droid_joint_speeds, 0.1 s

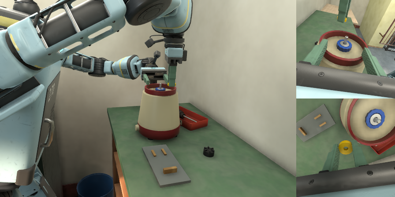R joints 134 12 -113 81 -58 81 74, 492 -42 233, 0 0 -100, 24 97 0, 28. L joints 74 45 -60 94 -37 55 -73, 483 85 205, -8 -98 -16, -100 8 0, 75. Torso joints 491. Base. Camera 221 -726 399, 25 92 -30, 97 -25 3

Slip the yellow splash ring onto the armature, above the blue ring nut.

[0.01, -0.51, 0.20, -0.33, 0.11, 0.13, 0.05, 1.00, 0.00, 0.00, 0.00, 0.00, 0.00, 0.00, 0.00, 0.31, 0.000, 0.000, 0.000, 0.00]
